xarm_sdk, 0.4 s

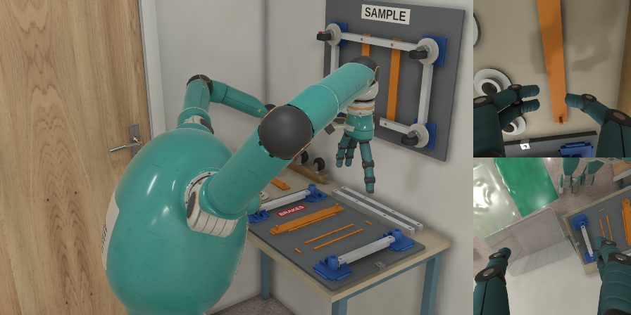R 366 -243 1191, 0 0 -100, 0 100 0, 126, tips 0 -75 146, 12 74 147, -12 74 147. L 382 586 850, 0 0 -100, 99 15 0, 34, tips 0 26 130, 12 -25 131, -12 -25 130. Base. Camera -112 -1285 1691, 17 91 -38, 98 -20 -3
right.set_servo_cartesian([366.1, -242.7, 1191.4, 179.9, 0.1, -180.0])
right.set_gripper_position(850)
right.move_thumb(0.0, -74.9, 145.6)
right.move_index(11.5, 73.6, 146.7)
right.move_middle(-11.5, 73.6, 146.7)
left.set_servo_cartesian([381.6, 585.6, 849.6, 179.9, 0.2, 98.5])
left.set_gripper_position(232)
left.move_thumb(0.0, 26.5, 129.7)
left.move_index(11.5, -25.2, 130.8)
left.move_middle(-11.5, -24.8, 130.5)
base.move(0.0, 0.0, 0.0)

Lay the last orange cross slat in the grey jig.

right.set_servo_cartesian([366.2, -242.6, 1191.4, 179.9, 0.1, -180.0])
left.set_servo_cartesian([377.9, 629.8, 831.8, 180.0, 0.5, 107.9])
left.set_gripper_position(235)
left.move_thumb(0.0, 26.4, 129.7)
left.move_index(11.5, -24.8, 130.7)
left.move_middle(-11.5, -24.9, 130.4)
